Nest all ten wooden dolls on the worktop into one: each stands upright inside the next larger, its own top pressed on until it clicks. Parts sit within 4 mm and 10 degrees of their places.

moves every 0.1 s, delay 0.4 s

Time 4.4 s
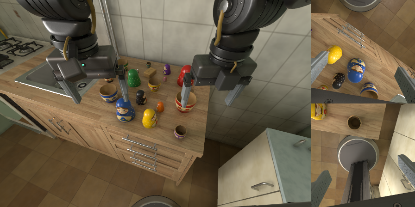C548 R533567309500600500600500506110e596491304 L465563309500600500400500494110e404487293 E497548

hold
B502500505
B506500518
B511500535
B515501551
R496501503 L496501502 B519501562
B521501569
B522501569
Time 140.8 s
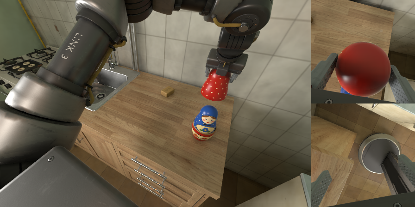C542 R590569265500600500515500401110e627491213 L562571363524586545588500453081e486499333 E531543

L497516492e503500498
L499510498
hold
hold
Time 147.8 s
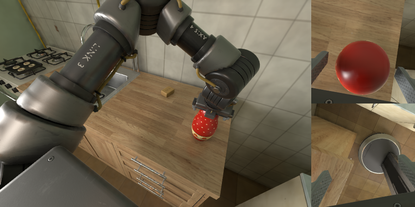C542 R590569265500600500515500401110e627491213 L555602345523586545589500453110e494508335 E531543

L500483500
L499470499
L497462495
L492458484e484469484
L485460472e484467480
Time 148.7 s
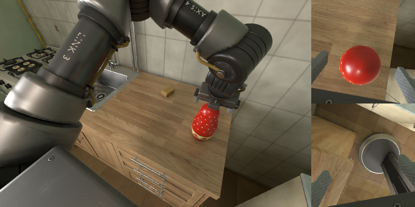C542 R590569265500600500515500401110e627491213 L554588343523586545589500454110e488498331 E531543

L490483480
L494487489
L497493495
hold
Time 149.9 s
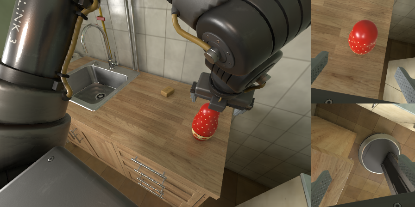C542 R590569265500600500515500401110e627491213 L543570323523586545589500454110e480482318 E531543

hold
hold
hold
hold
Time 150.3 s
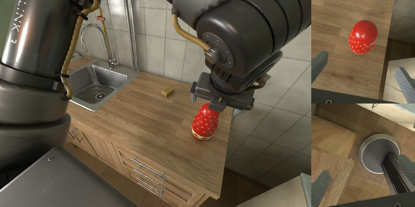C542 R590569265500600500515500401110e627491213 L543570323523586545589500454110e480482318 E531543

done
